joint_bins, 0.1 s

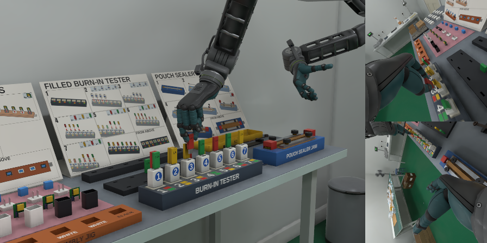R joints -53 16 -16 126 63 -88 18, -13 -21 257, -84 54 2, 38 62 -68, 96, tips 15 -12 123, 21 106 124, 4 106 125, -13 107 122. L joints -15 84 -48 121 8 -71 141, 250 479 147, 0 0 -100, -37 -93 0, 4, tips 15 -34 124, 16 -61 125, 7 -45 63, -10 -43 56. Torso joints 593. Base. Camera -150 1523 391, 37 -91 -18, -93 -37 0

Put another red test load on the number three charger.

128 128 128 128 128 128 128 255 128 128 128 128 128 128 128 128 128 128 128 128 128 127 128 127 128 128 128 0 128 128 128 128 128 128 128 128 128 128 128 128 128 128 128 128
